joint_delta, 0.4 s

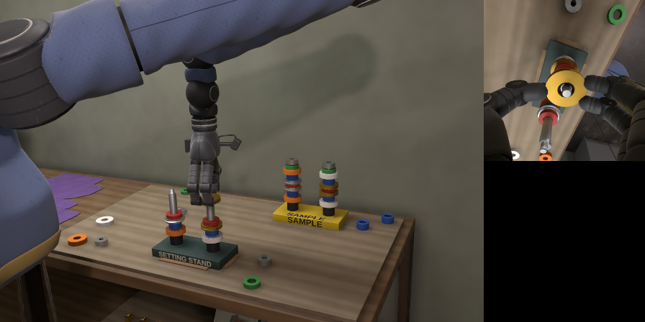R joints 114 52 -123 133 -71 3 -24, 544 -281 169, -3 0 -100, -98 -20 3, 43, tips 0 -33 158, 15 33 160, -15 31 160. Torso joints 784. Base. Camera -484 -818 612, 88 38 -29, 38 -92 -5

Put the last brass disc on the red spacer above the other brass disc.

R461493478487528452490485t500506498i500493498m500495498 B500500500
